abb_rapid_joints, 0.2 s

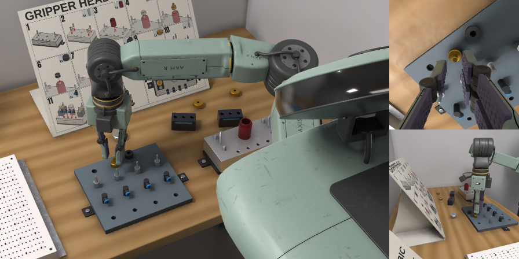R joints 36 106 -85 104 -73 91 105, 688 150 64, 0 0 -100, -59 -81 0, 20. Torso joints 619. Base. Camera -271 483 1070, 64 -36 -68, -47 -88 3
MoveAbsJ [35.8,106.4,-84.6,103.7,-72.8,91.2,105.1], vmax, fine, tool0;
g_MoveTo 19.8;
Set_torso [618.7];
Set_base [0.0,0.0,0.0];

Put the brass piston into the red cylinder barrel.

MoveAbsJ [36.0,105.9,-85.2,104.2,-73.4,90.6,105.3], vmax, fine, tool0;
